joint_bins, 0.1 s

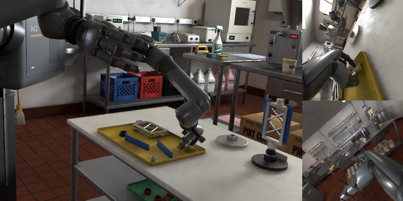R joints -1 82 26 144 -146 80 -33, 511 -281 448, 91 32 -27, 32 -95 -4, 96, tips 17 -13 122, 29 106 123, 6 107 125, -18 107 121. L joints 64 45 -85 66 -133 101 -83, 543 320 29, -39 32 -86, -44 -89 -13, 20, tips 17 -21 123, 26 -71 125, 6 -44 75, -13 -40 67. Torso joints 658. Base. Camera 730 -1006 528, -24 94 -25, 96 26 7

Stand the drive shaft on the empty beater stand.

128 128 128 128 128 128 128 255 128 128 128 128 128 128 128 128 128 128 128 128 128 128 128 128 128 128 128 39 128 126 128 128 129 128 128 128 128 128 128 128 128 128 128 128
